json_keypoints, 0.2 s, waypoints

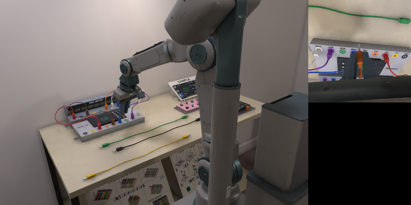R 527 103 117, 33 8 -94, -23 97 0, 11. Base. Camera -393 517 570, 78 -49 -39, -55 -84 -5
{"arm": {"points": [488.3, 93.2, 230.1, 531.0, 87.6, 117.1, 523.9, 117.7, 117.2]}, "base": [0.0, 0.0, 0.000]}

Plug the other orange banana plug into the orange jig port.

{"arm": {"points": [499.9, 141.3, 215.3, 569.5, 137.5, 117.1, 567.7, 157.4, 117.1]}}
